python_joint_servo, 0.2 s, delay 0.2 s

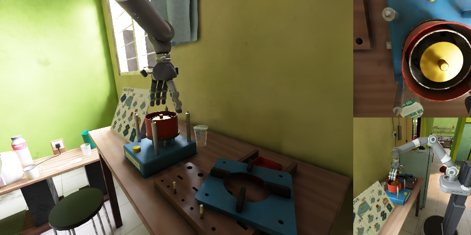R joints 17 38 33 82 -42 78 -80, 681 63 262, 1 2 -100, 23 97 2, 152, tips 0 -93 176, 30 91 178, 0 91 178, -30 91 178. Torso joints 923. Base. Camera 233 -449 400, 67 69 -28, 70 -71 -7
arm.servo_j([0.288, 0.662, 0.578, 1.426, -0.738, 1.354, -1.390])
arm.gripper.move(0.152)
arm.move_thumb(0.000, -0.093, 0.176)
arm.move_index(0.030, 0.091, 0.178)
arm.move_middle(0.000, 0.091, 0.178)
arm.move_ring(-0.030, 0.091, 0.178)
torso.move(0.923)
base.move(0.000, 0.000, 0.000)

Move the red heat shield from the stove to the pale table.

arm.servo_j([0.185, 0.690, 0.579, 1.392, -0.776, 1.382, -1.373])
arm.move_index(0.030, 0.090, 0.179)
arm.move_ring(-0.030, 0.090, 0.178)
